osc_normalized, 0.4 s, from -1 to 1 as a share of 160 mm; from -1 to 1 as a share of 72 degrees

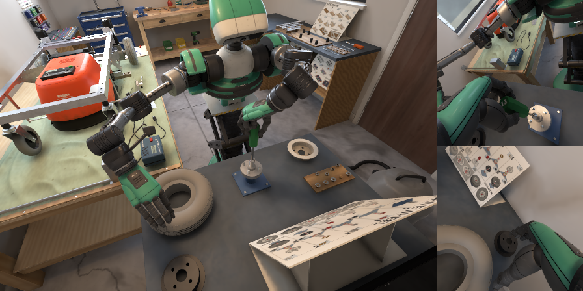R 599 -461 190, 0 0 -100, 89 46 0, 96, tips 15 -10 124, 21 99 126, 4 104 126, -12 104 122, -28 102 103. L 497 -119 261, -1 -1 -100, 70 71 -1, 24, tips 15 -28 124, 24 -67 125, 6 -65 125, -11 -42 56, -22 -41 51. Base. Camera 950 -368 690, -70 19 -69, 33 94 -7

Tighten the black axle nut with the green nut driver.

[0.000, 0.000, 0.000, 0.000, 0.000, 0.000, -1.00, 0.000, 0.000, 0.000, 0.000, 0.000, 0.000, 0.000, 0.000, 0.000, 0.000, 0.000, 0.000, 0.000, 0.000, 0.000, 0.000, 0.000, -0.004, 0.000, 0.000, 0.000, 0.82, 0.000, 0.000, 0.000, 0.000, 0.000, 0.000, 0.000, 0.000, 0.000, 0.000, 0.000, 0.000, 0.000, 0.000, 0.000, 0.000, 0.000, 0.000]
